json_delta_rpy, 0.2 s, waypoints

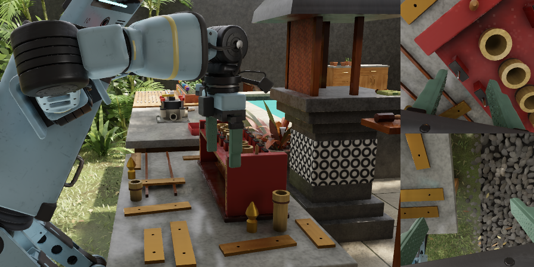R 352 -507 303, 0 0 -100, 0 -100 0, 110. L 618 296 240, 0 0 -100, 50 -86 1, 53. Base. Camera 72 -1197 506, 31 93 -22, 95 -32 -1

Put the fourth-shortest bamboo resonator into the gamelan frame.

{"right": {"position": {"x": -0.2, "y": 0.3, "z": 0.3}, "rotation": {"roll": 0.0, "pitch": -0.1, "yaw": 0.0}}, "left": {"position": {"x": -0.2, "y": 0.1, "z": 0.1}, "rotation": {"roll": -0.1, "pitch": 0.0, "yaw": 0.0}}, "base": {"forward": 4.8, "left": 5.7, "turn_left": 5.6}}
